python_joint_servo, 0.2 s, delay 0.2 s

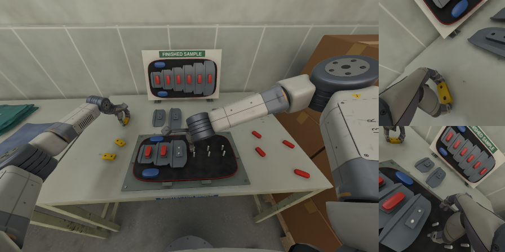R joints 107 25 -115 120 55 -72 104, 493 -38 88, 0 0 -100, 100 3 0, 65, tips 16 6 125, 24 86 126, 6 87 126, -10 41 59, -22 40 53. L joints 68 38 -65 54 63 -52 11, 749 351 14, 0 0 -100, -100 7 0, 55, tips 15 -12 124, 24 -82 125, 7 -82 125, -10 -40 63, -21 -40 57. Torso joints 622. Base. Head -4 44. Camera 131 -6 537, 72 -5 -69, -7 -100 0
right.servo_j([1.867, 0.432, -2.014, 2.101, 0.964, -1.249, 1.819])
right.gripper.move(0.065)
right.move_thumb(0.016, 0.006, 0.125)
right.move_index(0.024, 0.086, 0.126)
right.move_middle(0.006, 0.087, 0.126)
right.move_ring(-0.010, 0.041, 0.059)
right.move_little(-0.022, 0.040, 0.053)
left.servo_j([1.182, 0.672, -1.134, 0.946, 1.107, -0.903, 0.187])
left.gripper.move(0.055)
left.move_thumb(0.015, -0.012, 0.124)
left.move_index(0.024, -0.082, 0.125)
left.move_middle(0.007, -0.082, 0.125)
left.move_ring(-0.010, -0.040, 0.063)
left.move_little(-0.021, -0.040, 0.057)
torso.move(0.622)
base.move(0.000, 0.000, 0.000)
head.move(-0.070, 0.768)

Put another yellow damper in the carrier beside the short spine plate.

right.servo_j([1.928, 0.771, -2.128, 2.140, 0.925, -1.016, 1.495])
right.gripper.move(0.066)
right.move_thumb(0.015, 0.006, 0.125)
right.move_index(0.024, 0.087, 0.126)
right.move_middle(0.006, 0.088, 0.126)
right.move_ring(-0.010, 0.040, 0.066)
right.move_little(-0.022, 0.039, 0.058)
left.servo_j([1.239, 0.722, -1.134, 1.092, 1.085, -1.012, 0.283])
left.gripper.move(0.041)
left.move_thumb(0.016, -0.026, 0.123)
left.move_index(0.023, -0.073, 0.125)
left.move_middle(0.006, -0.074, 0.124)
left.move_ring(-0.010, -0.040, 0.059)
left.move_little(-0.021, -0.040, 0.054)
head.move(-0.068, 0.768)
